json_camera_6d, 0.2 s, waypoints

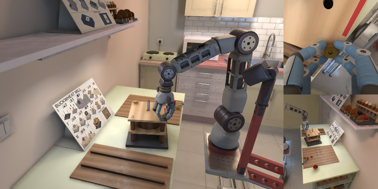R 116 116 1040, -1 90 43, 93 -15 33, 15, tips 19 -16 146, 18 15 146, -18 15 146, -18 -15 146. Base. Camera 746, 1 -90 -43
{"arm": {"position": [0.116, 0.116, 1.040], "rotation": [-0.359, -0.405, 0.841, 0.933, -0.145, 0.328], "gripper": 0.015, "thumb": [0.019, -0.016, 0.146], "index": [0.018, 0.015, 0.146], "middle": [-0.018, 0.015, 0.146], "ring": [-0.018, -0.015, 0.146]}, "base": [0.000, 0.000, 0.000]}

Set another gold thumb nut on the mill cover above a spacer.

{"arm": {"position": [0.116, 0.115, 1.040], "rotation": [-0.363, -0.404, 0.839, 0.932, -0.147, 0.332], "gripper": 0.023, "thumb": [0.018, -0.018, 0.147], "index": [0.018, 0.020, 0.147], "middle": [-0.018, 0.018, 0.147], "ring": [-0.018, -0.018, 0.147]}, "base": [0.000, 0.000, 0.000]}
